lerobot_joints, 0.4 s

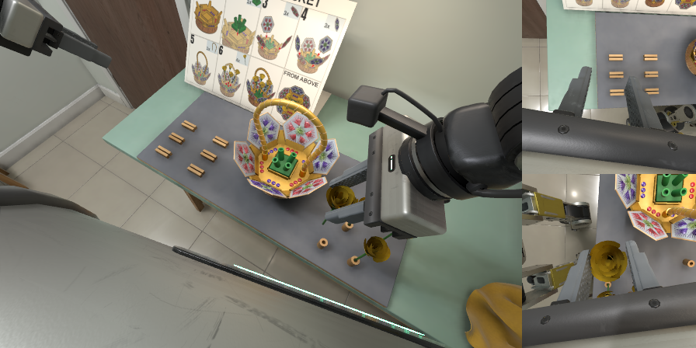R joints 72 40 -73 142 -99 81 4, 258 -37 209, 1 40 -92, 100 7 4, 39. L joints 121 109 -108 121 -85 70 -12, 370 415 258, 52 -24 -82, -42 -91 0, 40. Torso joints 428. Base. Head 19 60. Camera 103 21 503, 47 16 -87, 32 -95 0
{"right_j1.pos": 72.1, "right_j2.pos": 40.2, "right_j3.pos": -73.1, "right_j4.pos": 141.5, "right_j5.pos": -98.5, "right_j6.pos": 80.6, "right_j7.pos": 4.1, "right_grip.pos": 35, "left_j1.pos": 120.9, "left_j2.pos": 108.8, "left_j3.pos": -108.0, "left_j4.pos": 120.7, "left_j5.pos": -85.2, "left_j6.pos": 70.5, "left_j7.pos": -12.1, "left_grip.pos": 37, "t1.pos": 427.7, "forward.pos": 0.0, "left.pos": 0.0, "turn_left.pos": 0.0, "pan.pos": 18.9, "tilt.pos": 60.2}

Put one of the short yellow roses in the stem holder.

{"right_j1.pos": 83.3, "right_j2.pos": 16.0, "right_j3.pos": -75.4, "right_j4.pos": 130.9, "right_j5.pos": -104.5, "right_j6.pos": 91.8, "right_j7.pos": 31.4, "right_grip.pos": 26, "left_j1.pos": 120.9, "left_j2.pos": 108.8, "left_j3.pos": -108.0, "left_j4.pos": 120.7, "left_j5.pos": -85.1, "left_j6.pos": 70.5, "left_j7.pos": -12.2, "left_grip.pos": 37, "t1.pos": 427.7, "forward.pos": -0.2, "left.pos": 0.0, "turn_left.pos": 0.0, "pan.pos": 18.9, "tilt.pos": 60.1}
